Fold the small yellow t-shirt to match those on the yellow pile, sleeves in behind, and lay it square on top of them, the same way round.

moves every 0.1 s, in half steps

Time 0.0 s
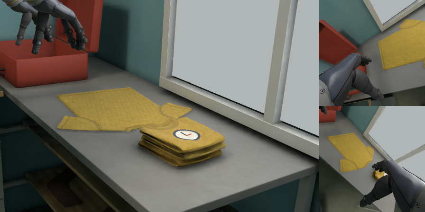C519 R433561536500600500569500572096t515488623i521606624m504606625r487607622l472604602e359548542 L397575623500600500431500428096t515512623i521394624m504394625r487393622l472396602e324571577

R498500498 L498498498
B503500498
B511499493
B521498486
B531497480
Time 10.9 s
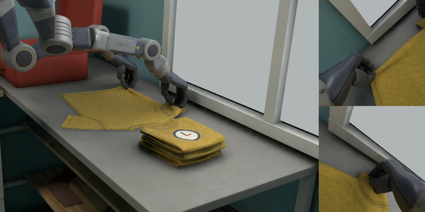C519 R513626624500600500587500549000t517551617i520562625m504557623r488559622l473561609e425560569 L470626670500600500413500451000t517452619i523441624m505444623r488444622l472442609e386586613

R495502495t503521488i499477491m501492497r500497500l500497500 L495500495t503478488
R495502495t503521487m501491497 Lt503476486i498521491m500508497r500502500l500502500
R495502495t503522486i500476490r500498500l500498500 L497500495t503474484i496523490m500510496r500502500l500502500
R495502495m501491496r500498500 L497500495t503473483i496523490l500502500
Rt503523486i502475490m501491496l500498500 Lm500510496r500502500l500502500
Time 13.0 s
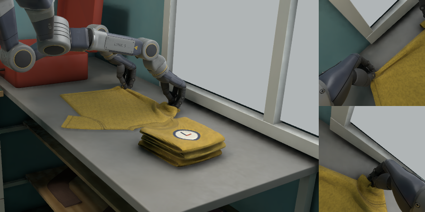C519 R511625623500600500587500549000t513565615i522546623m503545624r488547622l472549609e424560569 L470625670500600500413500451000t516452621i521443626m502448624r488452622l473450610e385587612

Lm503510495
Ri497483490
hold
Rt507516488
hold
hold
hold
hold
hold
hold
hold
hold
Ri497484491
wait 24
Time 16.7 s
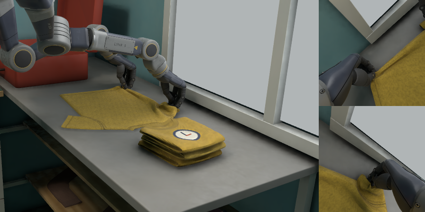C519 R512625623500600500587500549000t514566614i522545623m504541621r488547622l472549609e424560569 L470625670500600500413500451000t516451621i521443626m503448624r488452622l472450609e385587612

hold
Rm501495497
hold
Rt506515489
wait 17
R498496498 L498498498
R498492498500500498500 L498496498500500498500
R496486497502500498500 L498494498
R494480497502500498500 L498490500502500498500
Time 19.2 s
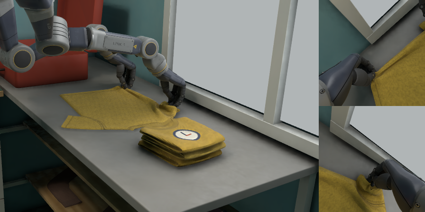C519 R511623623501600501587499549000t514566614i522546623m505541621r488547622l472549609e423560569 L469625670501600500413501451000t516451621i521442626m503448625r488452622l472450609e385587612

R493478495502500498500 L498488498503500496500
R493476495503500496500 L496486497503500496500
R491478492 L494486497503500496500
R489480492500500498500 L494488497
R487482492500500498500 L495490495502500498500
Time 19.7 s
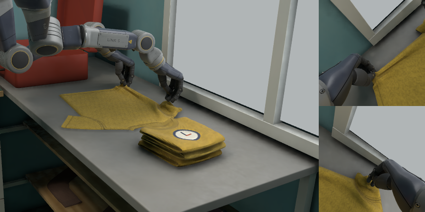C519 R509618622503600502587496549000t514566614i522546623m505541621r488547622l472549609e418561569 L469622670503600502413504451000t516451621i521442626m503448624r488452622l472450609e383587611

R487484492503502496500 L495490495502500498500
R489488492 L495494495500500498500
R493492493t504507496i498489494m500501499r500504500l500501500 L497494495500500498500
Rt503502500i499492495m499503500l501503500
Rt502498503i500493496m499504501
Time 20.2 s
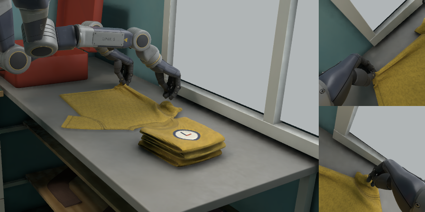C519 R507616621505600503587494548000t515566614i524544622m504542620r488550622l472551609e415562568 L468621669505600503413505451000t516451621i521442626m503448624r488452622l472450609e382588610

Rt501495505i500495497m499506503
Rt499488508i499503501m499505503l500501500
Rt498481509i499507502m499506503
Rt498479508i499506502m499506503
Rt498480505i500504500
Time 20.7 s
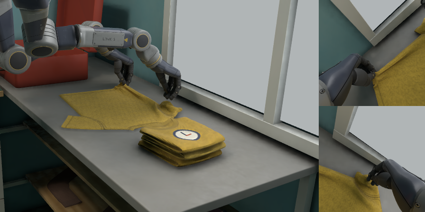C519 R507616621505600503587494548000t514561620i523549623m504545622r488551622l473553609e415562568 L468621669505600503413505451000t516451621i521442626m503448624r488452622l472450609e382588610

Rt498481506
Ri501502500
Rt497486505i502500500m498505502
R500498498t497484506i502499500m499508503r500502500l499503500
R502498498t496482506i502505502m499507503
R504498499t496476506i501512502m499513502r500508500l499508500
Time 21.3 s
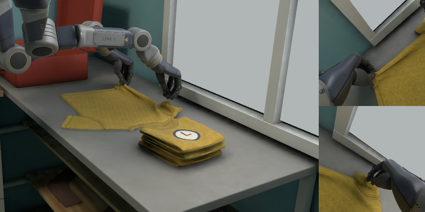C519 R508616621505600503587495548000t515556621i525547621m503547623r488553622l472555609e415561568 L468621669505600503413505451000t516451621i521442626m503448624r488452622l472450609e382588610

R506500499t496470505i502521502m498521502r499520502l500515500
R508500501i502520502m499518502r500515500l500512500
R510498502i502516502m499515503r500510500l500509500
R512498500500500502500t499488500i500506501m500507501r500502499l501506500
R514498500t501495500i499502501l501504500
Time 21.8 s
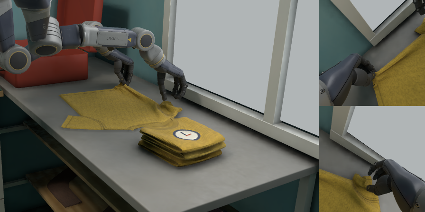C519 R510616622504600503587495548027t511527626i527570624m502567625r487569622l472569609e418561569 L468621669505600503413505451000t516451621i521442626m503448624r488452622l472450609e382588610

R512498502t502497499i498500500m501503500
R512498502500500500500i498499500
R510500502t502500499i498499500
R510502500500500502500i497500500m501500500
R508508499i498500501
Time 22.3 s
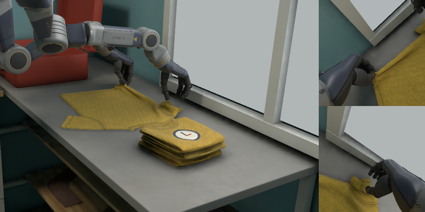C519 R514616623503600502587496549030t513524625i524570625m503570625r487570622l473572609e422559570 L468621669505600503413505451000t516451621i521442626m503448624r488452622l472450609e382588610

R508514499t501500500i498500501
R506516499498500502500e516494503
R502516498t501500500e513494504
R500514498t501500500i499499500
R500514498
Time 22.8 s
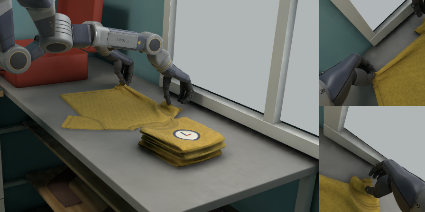C519 R515621623502600501587498549030t514524625i522570625m504570625r487570622l473572609e425559570 L468621669505600503413505451000t516451621i521442626m503448624r488452622l472450609e382588610

R498514498
R498512498500500502500
R500512498
R500510498
R498508498
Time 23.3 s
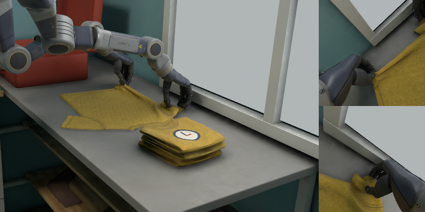C519 R515624623501600500587499549030t515524625i521569625m504570625r487570622l473572609e427560570 L468621669505600503413505451000t516451621i521442626m503448624r488452622l472450609e382588610

R498506498
R498506498
hold
R498504498500500502500
Rt501500499
